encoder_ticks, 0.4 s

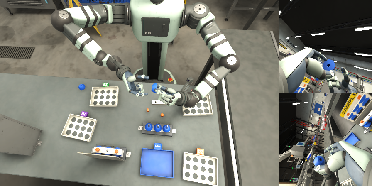R joints 126 44 42 123 -30 25 43, 525 -17 1199, 18 91 37, 91 -1 -42, 34, tips 13 7 104, 13 70 106, 6 36 58, -8 34 51. L joints 79 36 77 86 -60 -21 -15, 533 27 1200, -27 -91 33, -78 1 -63, 22, tips 13 -14 104, 13 -60 105, 5 -37 55, -8 -34 49. Torso joints 730. Base. Camera 828 13 1771, -43 -8 -90, -10 99 -4
3476,2546,2524,3449,1709,2337,2536,34,13,7,104,13,70,106,6,36,58,-8,34,51,2949,2462,2922,3028,1363,1805,1872,22,13,-14,104,13,-60,105,5,-37,55,-8,-34,49,730,0,0,2048

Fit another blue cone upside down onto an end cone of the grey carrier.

3601,2713,2388,3516,1823,2205,2434,40,13,4,104,13,74,105,6,36,62,-8,34,56,3031,2531,2836,3026,1475,1768,1866,7,14,-26,103,15,-48,103,5,-37,53,-8,-35,47,730,0,0,2048
